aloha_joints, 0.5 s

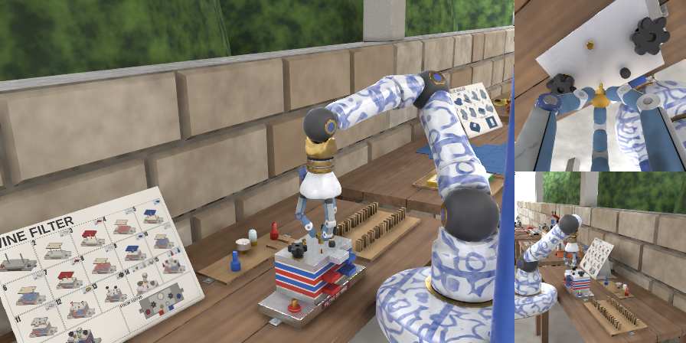R joints 55 49 108 127 -48 78 -136, 350 115 176, 1 0 -100, -87 -49 -1, 18, tips 0 -16 146, 14 8 146, -16 9 146. Torso joints 480. Base. Camera -229 998 630, 63 -73 -28, -77 -64 -5
[0.968, 0.864, 1.887, 2.212, -0.843, 1.368, -2.373, 0.13, 0.000, -0.016, 0.146, 0.014, 0.008, 0.146, -0.016, 0.009, 0.146, 0.480, 0.000, 0.000, 0.000]

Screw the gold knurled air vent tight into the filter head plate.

[0.960, 0.875, 1.864, 2.237, -0.859, 1.343, -2.366, 0.02, 0.000, 0.002, 0.136, -0.008, -0.005, 0.131, 0.007, -0.004, 0.131, 0.480, 0.000, 0.000, 0.000]
